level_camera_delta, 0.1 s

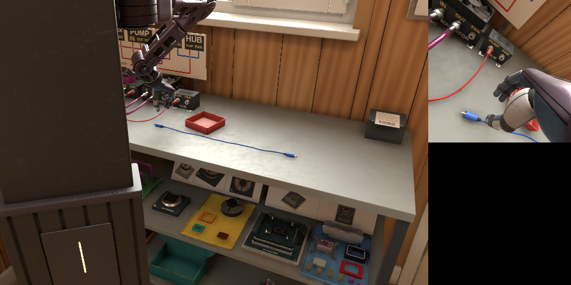R -177 513 1213, -3 100 -5, 62 6 78, 30, tips 12 18 104, 20 61 105, 6 60 105, -8 34 55, -17 33 50. Base. Camera 592, 1 48 88, 100 -2 0

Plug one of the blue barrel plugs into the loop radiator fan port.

R496509494504483498501t500500500i500500500m500500500l500500500 B500500500
